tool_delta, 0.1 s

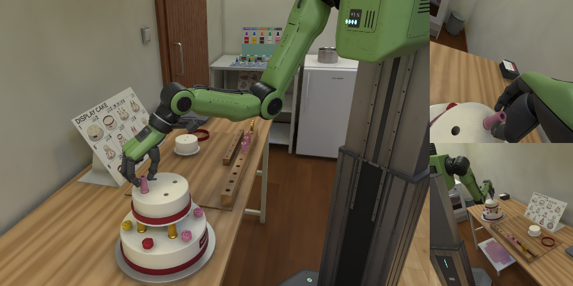R -196 434 691, -10 99 9, -83 -4 -56, 20, tips 14 27 124, 23 63 126, 6 61 125, -10 43 56. Base. Camera 676, -1 44 90, 100 3 0

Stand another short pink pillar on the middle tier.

R500500498500500500514t501495500i500508500m500510500r500497507 B500500500
